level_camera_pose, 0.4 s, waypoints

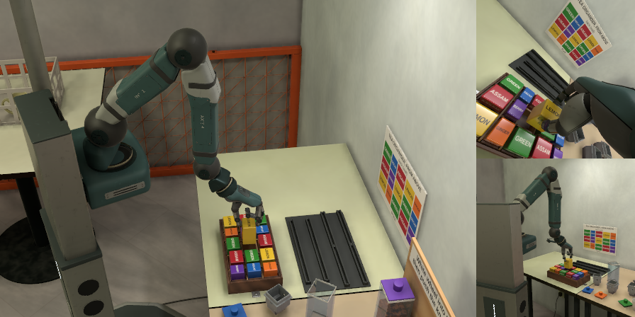R 12 1206 1280, 1 100 -10, 100 -1 -1, 22, tips 16 21 124, 15 72 125, 6 45 66. Base. Camera 1356, -1 60 80, 100 2 0
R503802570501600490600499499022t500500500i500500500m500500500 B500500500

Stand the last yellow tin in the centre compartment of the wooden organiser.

R503805571500599490600501501007t500505499i501494499
